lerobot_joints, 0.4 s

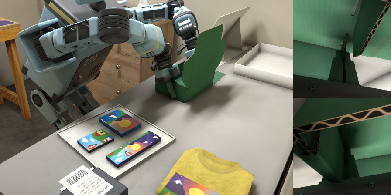R joints 146 7 -120 105 81 -68 112, 519 -19 22, 45 -12 -89, 22 97 -2, 9. L joints 132 50 -102 114 67 -65 59, 578 206 53, 52 -11 -84, 21 98 0, 2. Torso joints 342. Base. Camera 859 -1009 591, -37 79 -49, 90 44 3
{"right_j1.pos": 146.2, "right_j2.pos": 6.6, "right_j3.pos": -119.5, "right_j4.pos": 104.9, "right_j5.pos": 81.1, "right_j6.pos": -68.5, "right_j7.pos": 111.9, "right_grip.pos": 9, "left_j1.pos": 132.0, "left_j2.pos": 50.2, "left_j3.pos": -102.3, "left_j4.pos": 114.4, "left_j5.pos": 67.0, "left_j6.pos": -64.5, "left_j7.pos": 58.7, "left_grip.pos": 2, "t1.pos": 341.9, "forward.pos": 0.0, "left.pos": 0.0, "turn_left.pos": 0.0}

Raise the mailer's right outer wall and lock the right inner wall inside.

{"right_j1.pos": 145.0, "right_j2.pos": 5.5, "right_j3.pos": -121.9, "right_j4.pos": 105.2, "right_j5.pos": 77.6, "right_j6.pos": -67.8, "right_j7.pos": 113.9, "right_grip.pos": 7, "left_j1.pos": 132.2, "left_j2.pos": 49.8, "left_j3.pos": -102.1, "left_j4.pos": 113.7, "left_j5.pos": 67.9, "left_j6.pos": -65.0, "left_j7.pos": 58.2, "left_grip.pos": 27, "t1.pos": 341.1, "forward.pos": 0.0, "left.pos": 0.0, "turn_left.pos": 0.0}
